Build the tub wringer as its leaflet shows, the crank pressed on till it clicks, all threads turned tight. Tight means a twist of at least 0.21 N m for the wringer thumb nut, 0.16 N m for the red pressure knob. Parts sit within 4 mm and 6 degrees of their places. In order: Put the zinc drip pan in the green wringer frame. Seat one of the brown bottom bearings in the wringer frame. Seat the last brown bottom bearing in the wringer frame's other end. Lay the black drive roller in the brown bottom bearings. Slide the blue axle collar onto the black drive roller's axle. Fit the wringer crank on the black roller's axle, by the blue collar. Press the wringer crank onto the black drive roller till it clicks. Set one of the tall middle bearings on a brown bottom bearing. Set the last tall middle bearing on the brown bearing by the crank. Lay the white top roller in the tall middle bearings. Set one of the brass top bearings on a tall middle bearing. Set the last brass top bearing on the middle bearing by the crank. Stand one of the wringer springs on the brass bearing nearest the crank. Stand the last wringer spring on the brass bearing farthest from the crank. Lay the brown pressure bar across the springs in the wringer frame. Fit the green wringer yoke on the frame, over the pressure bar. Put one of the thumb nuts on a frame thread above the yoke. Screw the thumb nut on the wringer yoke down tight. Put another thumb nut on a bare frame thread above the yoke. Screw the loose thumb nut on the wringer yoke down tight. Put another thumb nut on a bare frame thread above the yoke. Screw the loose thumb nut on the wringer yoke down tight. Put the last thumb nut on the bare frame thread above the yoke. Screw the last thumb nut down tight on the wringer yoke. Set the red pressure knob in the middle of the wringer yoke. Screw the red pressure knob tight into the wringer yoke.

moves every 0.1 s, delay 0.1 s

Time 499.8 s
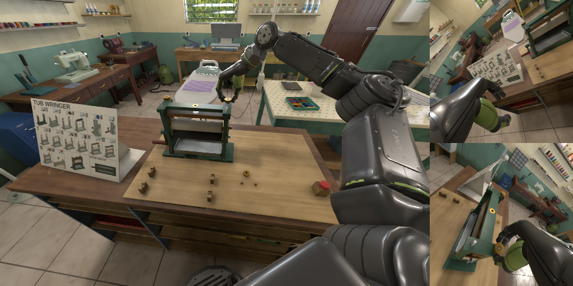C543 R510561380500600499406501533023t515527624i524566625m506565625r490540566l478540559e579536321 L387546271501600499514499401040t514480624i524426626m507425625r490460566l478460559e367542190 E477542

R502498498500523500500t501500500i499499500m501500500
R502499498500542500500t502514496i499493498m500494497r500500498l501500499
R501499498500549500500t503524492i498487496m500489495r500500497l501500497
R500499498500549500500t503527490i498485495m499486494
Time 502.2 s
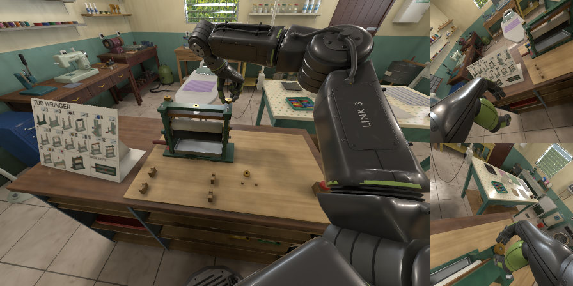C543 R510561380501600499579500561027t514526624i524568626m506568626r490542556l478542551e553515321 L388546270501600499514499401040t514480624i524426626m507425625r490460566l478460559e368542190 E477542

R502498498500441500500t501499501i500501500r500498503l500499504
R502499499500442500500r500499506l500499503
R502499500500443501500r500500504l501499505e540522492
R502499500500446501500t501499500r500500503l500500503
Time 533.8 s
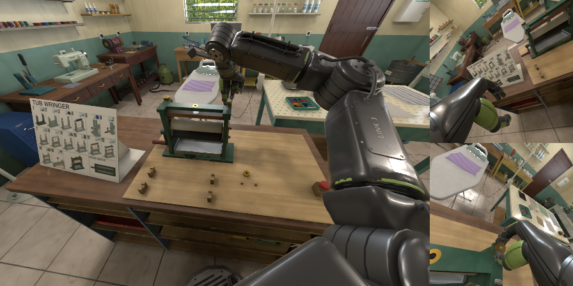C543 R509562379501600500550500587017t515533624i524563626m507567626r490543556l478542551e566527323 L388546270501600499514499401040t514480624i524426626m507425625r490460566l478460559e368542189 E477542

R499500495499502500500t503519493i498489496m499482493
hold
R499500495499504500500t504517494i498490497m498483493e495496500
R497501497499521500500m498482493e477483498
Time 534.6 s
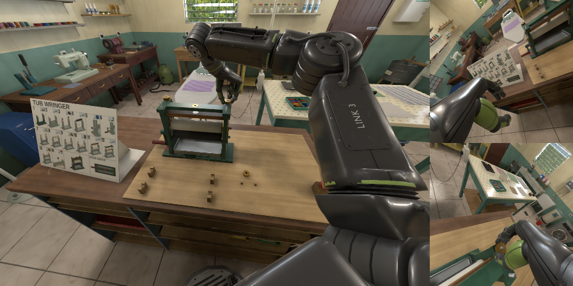C543 R508562380501600500591499541017t513532624i524561625m506568626r490543556l478542551e548517323 L387546270501600499514499401040t514480624i524426626m507425625r490460566l478460559e367542190 E477542

R497500497
Rt509518494m500480492
hold
hold
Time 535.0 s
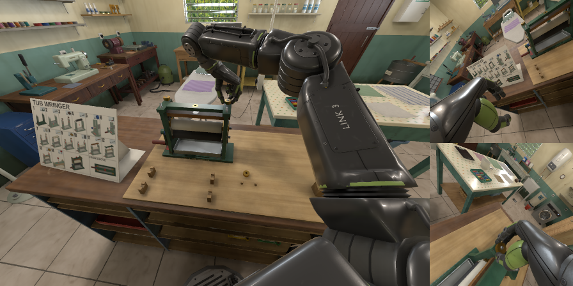C543 R508562380501600500597499524017t511533623i525561625m505568626r490543556l478542551e540517323 L387546270501600499514499401040t514480624i524426626m507425625r490460566l478460559e367542190 E477542

R500499498
R503499499t508513496i498493498m500485494
Rt503505499i499498499m500495498
Rt500499500i500502500m500502500
Rt500498500i500504500m500504500
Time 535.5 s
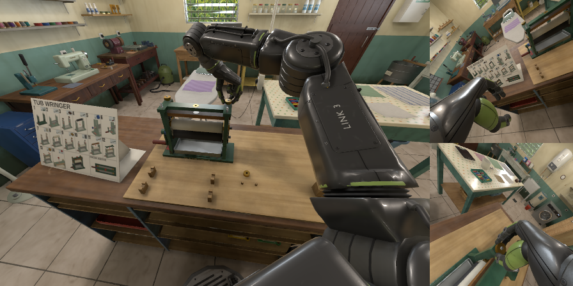C543 R509562380501600499597499524018t511531624i525560625m505567626r490543556l478542551e541517323 L387546270501600499514499401040t514480624i524426626m507425625r490460566l478460559e368542190 E477542

Rt500496500i500506500m500505500
Rt503493500i500509500m500505499r500498503l501498503
Ri499508500m501501499r500498506l500499503
Rt503497500i499504500m501498499r500499504l501498505
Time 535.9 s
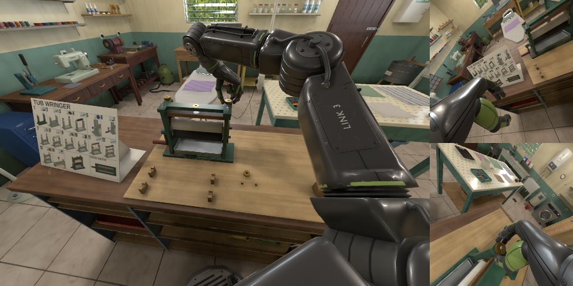C543 R509562380501600499597499524028t511527624i525567625m505573626r490542557l478542552e541517323 L387546270501600499514499401040t514480624i524426626m507425625r490460566l478460559e368542190 E477542

R502499500500497500500t502499501i499500500m501497500r500500502l500499503
R502499499500477500500r500500502
R502499498500454500500l500500502e544489493
R502499497500444501500r500500502
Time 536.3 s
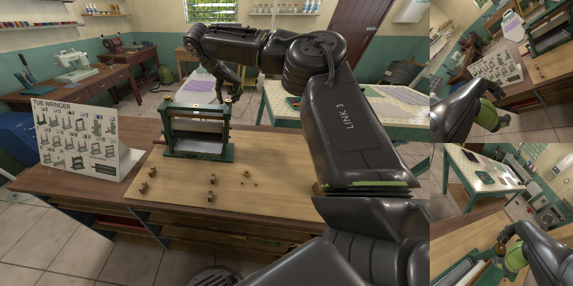C543 R509562380501600499593499537033t514523624i524571625m506571625r490541562l478540556e545516322 L387546270501600499514499401040t514480624i524426626m507425625r490460566l478460559e368542190 E477542

R502498497500442501500r500500502
R502498498500442501500r500500502l500500502e554509491
R501499499500443500500r500500502
R501499498500444501500
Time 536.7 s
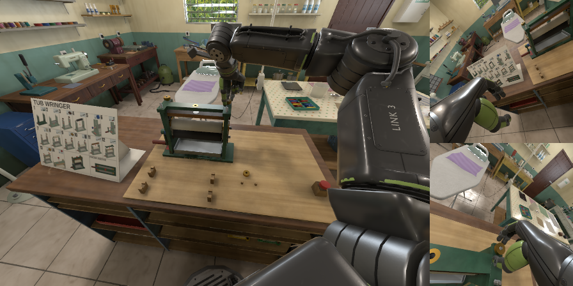C543 R509562380501600499534501594032t515523625i524571625m506571625r490541564l478540558e568516319 L387546270501600499514499401040t514480624i524426626m507425625r490460566l478460559e367542190 E477542

R502499498500446501500r500499501l501499501e536522493
R503499499500449501500
R503499500500450501500
R502499500500452501500
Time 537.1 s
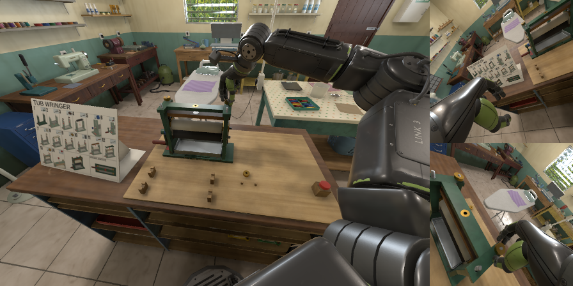C543 R509562379502600499455502589032t515523625i524571625m506571625r490540566l479539560e583525316 L387546271501600499514499401040t514480624i524426626m507425625r490460566l478460559e367542190 E477542

R502499500500452501500e494525512
R502499500500451501500e482531519
R502500500500448500500e467527523
R502501500500448500500t500506500i500495500m500495500
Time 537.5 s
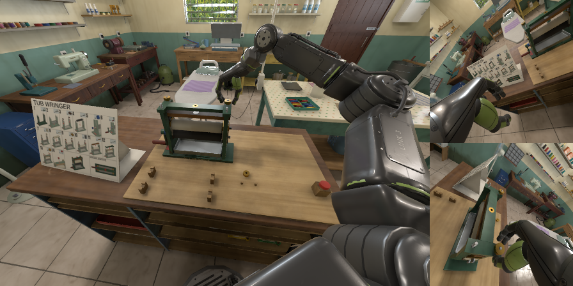C543 R510562379501600499407501537032t515523625i524571625m506571625r490540566l479539560e581536321 L387546271501600499514499401040t514480624i524426626m507425625r490460566l478460559e367542190 E477542

R501500499500466501500i500490500
R500499498500487501500t500506500i500493500m500494500
Rt500501500i500495500m500494500
R502498498500500499500t500502499i500499499m500499499
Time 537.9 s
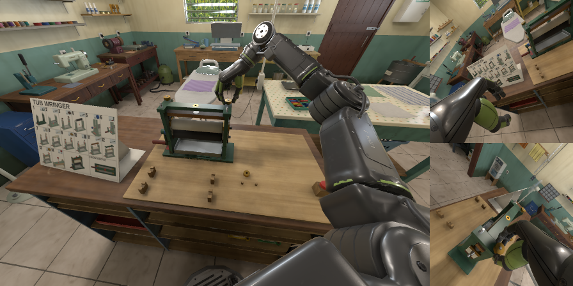C543 R510562379500600499401500488023t515527625i524564626m506566626r490540566l479539560e570539326 L387546270501600499514499401040t514480624i524426626m507425625r490460566l478460559e368542190 E477542

Rt502516496i499493498m500494497r500500499l500501499
Rt503528490i498487496m499488494r500500497l500500497
R501499499t504533486i497483494m499484493l501500497
R501499499t504531487r500500497l501500497
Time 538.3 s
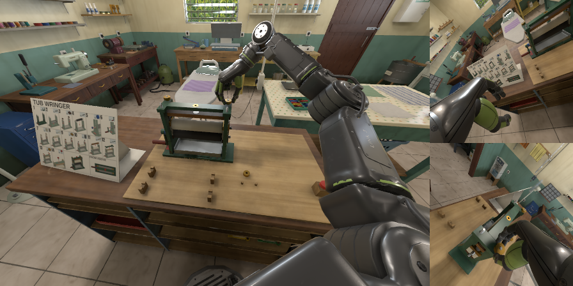C543 R510562379501600499401500488019t515530624i524563625m506565625r490540565l479539559e569539326 L387546270501600499514499401040t514480624i524426626m507425625r490460566l478460559e367542190 E477542

R504499500t503530488r500500497l501501497
R506499500500504500500t501528488
R506499499500522500500t500526490r500500497l500500498
R505499498500542499500t500523491i498485495m500486494l500500498
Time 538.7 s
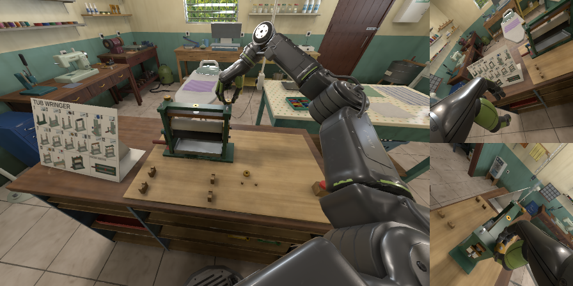C543 R511562379500600499401500490017t517532624i524563625m506565625r490540561l479540555e570539326 L387546270501600499514499401040t514480624i524426626m507425625r490460566l478460559e368542190 E477542

R504498497500551500500t501522492i498487496r500501497l500500498e537497482
R503499498501551500500m499483493l500501498e527491484
R503499499501541501500t508519494i498491497m499483494
R504499501501523501500t511518494i498493497m498483494r499501499l500501499
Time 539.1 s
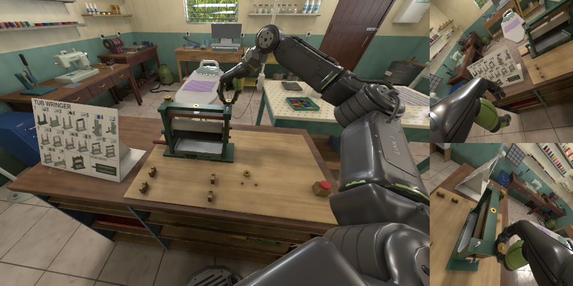C543 R510562378501600499415502552016t508533623i524559625m507569626r490541558l479540552e584538320 L388546270501600499514499401040t514480624i524426626m507425625r490460566l478460559e368542190 E477542

Rt513518495i498494498m498483494l500501499
Rt514517495i498495498m498484494r500501499
Rt514517495m499480492r500501499
R504499502t506514495
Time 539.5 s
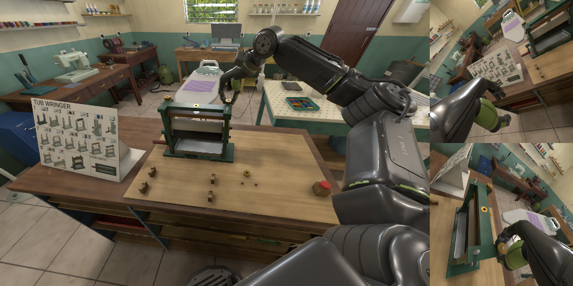C543 R510562378500600500426500567015t514534623i524559625m506570627r490542557l478541551e586538319 L388546271501600499514499401040t514480624i524426626m507425625r490460566l478460559e368542190 E477542

R503500504t499512496i498494498m499479491r500501499
R502500505499501500500t499507498i499497499m499488496
Rt500502499i500501500m499500500r500499500
Rt500500499i501504501m500504501r500499500
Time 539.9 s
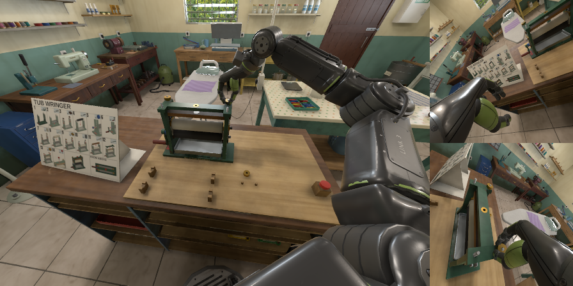C543 R509562378500600499426501567013t519534624i523557624m507567626r490543556l478541551e584537320 L388546271501600499514499401040t514480624i524426626m507425625r490460566l478460559e368542191 E477542

Rt500498499i500506500m500506500
Rt499495500i500508500m500506500r500499502l500499501
Rt496493501i500509500m500500499r500501504l500499503
Rt495492501i500507501m500497499r500500505l500499503
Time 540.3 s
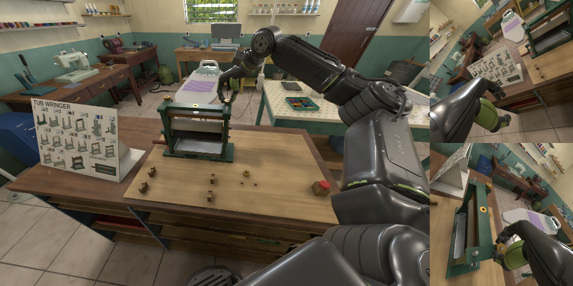C543 R509562379500600499426501568023t520531623i524564625m506573626r490541556l478541551e584537320 L387546271501600499514499401040t514480624i524426626m507425625r490460566l478460559e367542190 E477542

Rt495494501i500503501m500496499r500499503l501499506
Rt498498500r500497504
Ri500498500r500498503l500500503
Ri500499500m500499500r500500502l500500502
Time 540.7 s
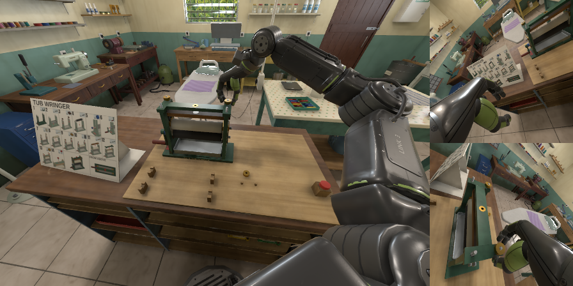C543 R509562379500600499427501568032t515523624i524570625m506570625r490540562l479539557e584537319 L387546270501600499514499401040t514480624i524426626m507425625r490460566l478460559e367542190 E477542

Rr500500502
Rr500500502
R500499499t500509500i500495500m500495500r500501502
R499499499
R500499498t500504500i500494500m500495500
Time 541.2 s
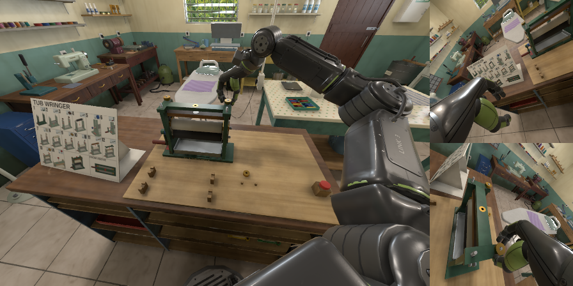C543 R509562379500600499427501568024t515527624i524567626m506567625r490540566l479539559e584537319 L387546270501600499514499401040t514480624i524426626m507425625r490460566l478460559e367542190 E477542

R503499496t500501500m500499500
R504499495500510500500t501513496i499495498m500493497r500500499
R502500495500529499500t503524491i498489495m499487494r500500497l500500497
R500500495500545499500t504532486i497483494m499481492l501500497
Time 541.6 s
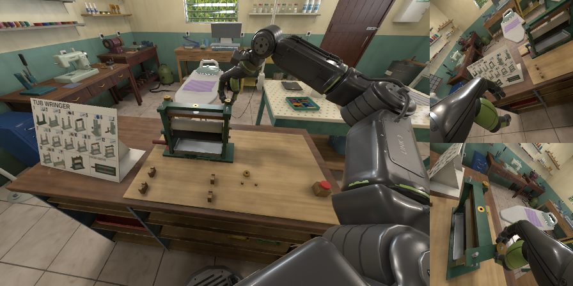C543 R510562378500600499435501576019t515532624i524564625m506568626r490540565l479539559e585537318 L387546270501600499514499401040t514480624i524426626m507425625r490460566l478460559e367542190 E477542

R499499497500552500500i497484494m499479491r500500497e482482505
R499499499500553500500t506529487m499477490r500500497l501501498
R500500500499554499500t510529487i498488495m498476489l500500498
R502500500499547499500t505522490i499494498m498477490r500500497l500500498
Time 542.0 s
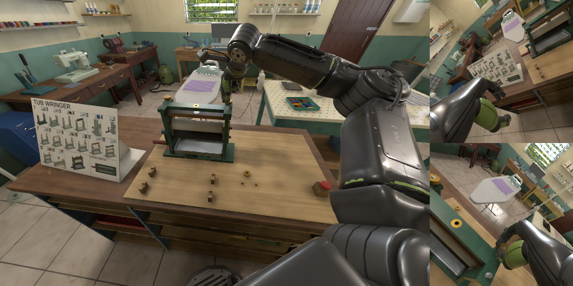C543 R508562378499600499502501600006t516541621i522554622m507570626r491540562l479540555e579531320 L388546270501600499514499401040t514480624i524426626m507425625r490460566l478460559e368542190 E477542

R506500497500527499500t500512494m499480492r500500497l500500498
R508499494500510499500t499506497m499483493l500501498
Rt499502499i500496498m498486494r499501498l500501498
R508499493t498500500i500496498m497487495r499501498l500501498
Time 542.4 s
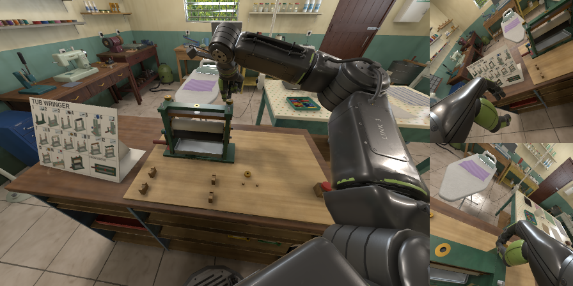C543 R507562378499600500534500594000t519551617i522558623m508567625r491540558l479540553e570528322 L388546270501600499514499401040t514480624i524426626m507425625r490460566l478460559e369542188 E477542

Rt498498501i500496499m498487496
Rt497497501i499496499m498487496r500501499l500501499
Rm498487495
Rt497497502r500502499
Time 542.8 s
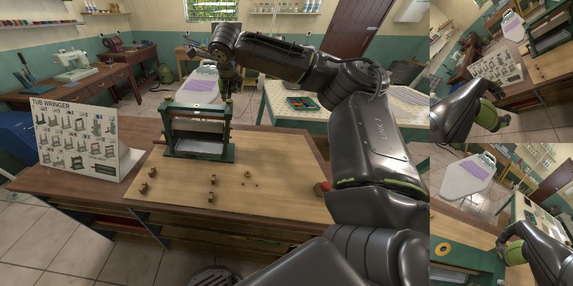C543 R507562378500600500534500594000t520550617i523559624m509569626r490541557l478542551e569528322 L388546269501600499514499401040t514480624i524426626m507425625r490460566l478460559e369542188 E477542

R507500495t497496502i499497499m497487495
R505500498
R502500502t497496502m498488495
R502500501499502499500t497491504i500501500m498492497r500499502l500499501
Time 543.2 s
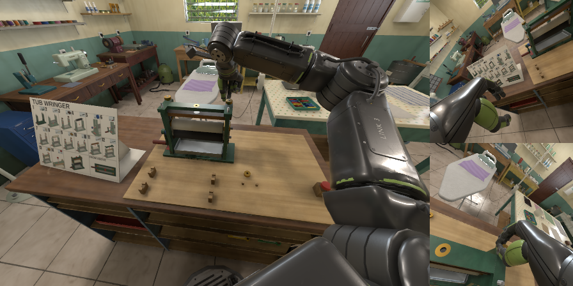C543 R507562379500600500535500594000t519549618i523559624m507568626r490543556l478542551e568528323 L388546270501600499514499401040t514480624i524426626m507425625r490460566l478460559e368542189 E477542

Rt497482505i501509501m499500498r500499504l501499502
Rt497475506i501513502m499506500r500497507l501498507
Rt497478503i501511501r500498507l500498505
Rt499488501m499504500r500499505l500499503
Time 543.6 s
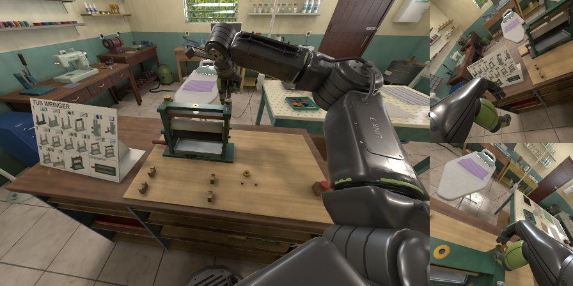C543 R506562380500600499536500593026t515528624i524568625m507571625r490540562l479540556e566528324 L388546270501600499514499401040t514480624i524426626m507425625r490460566l478460559e368542190 E477542

R501500500t500496500m500502500r500500502l500500502
Rr500500502
R501500500500497500500t500501500m500499500
R507499498500479500500l500500501e522502494
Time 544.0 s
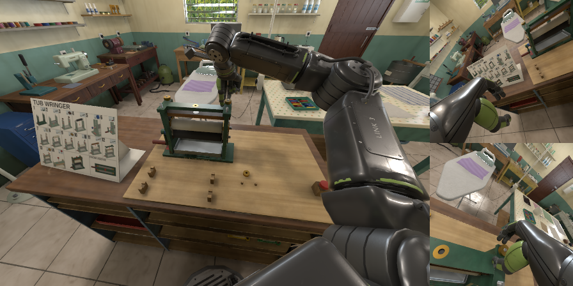C543 R506562380501600499536501593036t515521624i524572625m506573625r490540566l478539558e566528324 L387546271501600499514499401040t514480624i524426626m507425625r490460566l478460559e367542190 E477542

R512498497500461500500t500501500e539509489
R511498497500452501500m500499500e540515488
R507499498500450501500l501500501e531517490
R503499499500450501500e521515493
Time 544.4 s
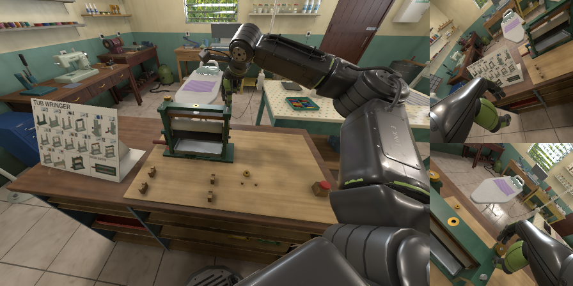C543 R509562379501600499480502598035t515522624i524572625m506572625r490540566l478539559e578531321 L387546270501600499514499401040t514480624i524426626m507425625r490460566l478460559e367542190 E477542

R501498500501453501500
R500498500501470501500
hold
hold
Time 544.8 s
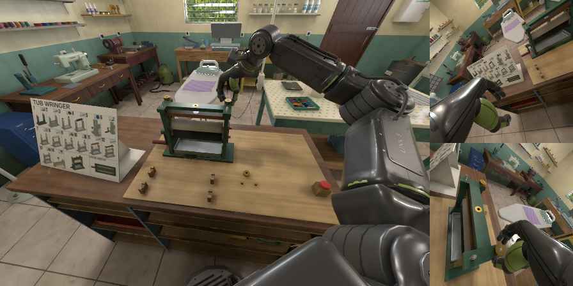C543 R509562379501600499432501574034t515522624i524572625m506571625r490540566l479539560e583536319 L387546271501600499514499401040t514480624i524426626m507425625r490460566l478460559e367542190 E477542

R501498498
hold
hold
Rt500512500i500489500m500488500
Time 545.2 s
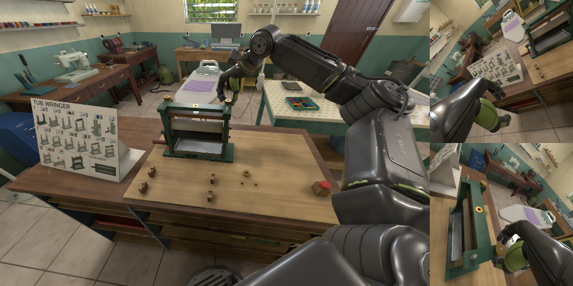C543 R509562379501600499433501574034t515522624i524572625m506571625r490540566l479539560e584536319 L387546270501600499514499401040t514480624i524426626m507425625r490460566l478460559e367542190 E477542

R501500499500499500500
R503500496i500490500m500494500
R505499494500503500500t500502499i500498500m500498499
R504500495499517500500t501513496i498494498m500490496r500501498l500500499
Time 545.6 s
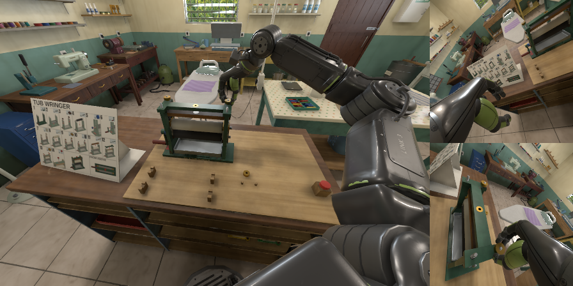C543 R510562379500600499432501574021t515529625i525564626m506566627r490540566l479539560e584537319 L387546271501600499514499401040t514480624i524426626m507425625r490460566l478460559e367542190 E477542

R502500495499528500500t502523491i497486495m499482492r500500497l500500497
R502500496500522499500t503527489i497483494m499478490r500500497
Rr500500497l501500497
Rt506525490m498477489r500500497
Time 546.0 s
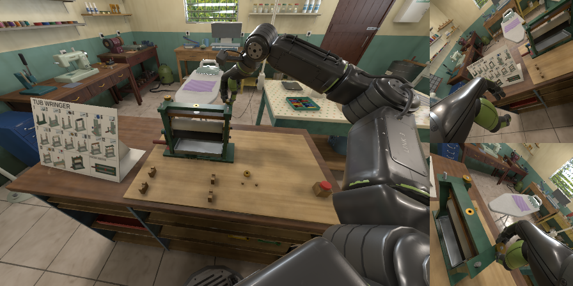C543 R510562378500600499456501590017t513533623i524562625m507567627r490540563l479539557e585535318 L388546270501600499514499401040t514480624i524426626m507425625r490460566l478460559e368542190 E477542

Ri497486495r500500497l501501498
R504499497500503500500t507523491i497487495m499479490r500500497l500500498
R504499497499516500500t507522492i498488495m501480491l500500498
R504500497499527500500t507521492m501479491r500501497l500500498e491489502
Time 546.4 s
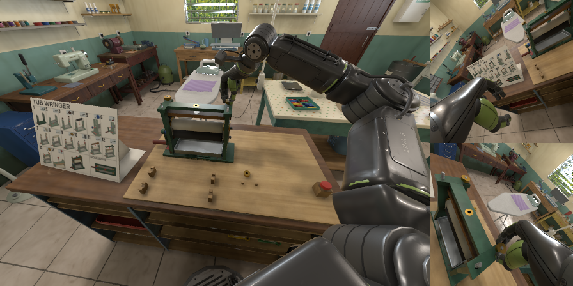C543 R510562378500600500459500591017t512533623i524562625m506568627r490540560l479540554e584535318 L388546270501600499514499401040t514480624i524426626m507425625r490460566l478460559e368542189 E477542

R504500497500521499500l500501498e492491502
Rt509521492i497489496m498477490l500501498
R505499497
Rt511521492m496478490r499501499l500501499
